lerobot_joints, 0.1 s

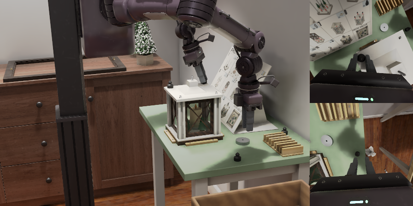R joints 99 60 -125 99 -62 1 -54, 455 -338 132, 0 1 -100, 2 -100 0, 22. L joints 85 31 -97 119 -72 -25 143, 421 29 204, 30 -17 -94, -51 -86 0, 23. Torso joints 813. Base. Camera -124 -1646 682, 19 93 -31, 98 -21 -4
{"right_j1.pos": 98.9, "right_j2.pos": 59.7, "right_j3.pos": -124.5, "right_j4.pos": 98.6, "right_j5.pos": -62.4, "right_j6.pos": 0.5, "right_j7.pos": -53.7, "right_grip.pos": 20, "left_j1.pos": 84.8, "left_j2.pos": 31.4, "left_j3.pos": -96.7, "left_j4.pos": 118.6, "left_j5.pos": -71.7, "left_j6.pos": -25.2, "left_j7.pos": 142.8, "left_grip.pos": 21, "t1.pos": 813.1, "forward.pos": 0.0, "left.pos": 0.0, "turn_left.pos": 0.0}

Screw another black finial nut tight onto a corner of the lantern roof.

{"right_j1.pos": 98.9, "right_j2.pos": 59.7, "right_j3.pos": -124.5, "right_j4.pos": 98.7, "right_j5.pos": -62.4, "right_j6.pos": 0.5, "right_j7.pos": -53.6, "right_grip.pos": 20, "left_j1.pos": 84.7, "left_j2.pos": 31.3, "left_j3.pos": -96.9, "left_j4.pos": 118.5, "left_j5.pos": -71.6, "left_j6.pos": -25.2, "left_j7.pos": 142.8, "left_grip.pos": 34, "t1.pos": 813.0, "forward.pos": 0.1, "left.pos": -0.1, "turn_left.pos": 0.0}
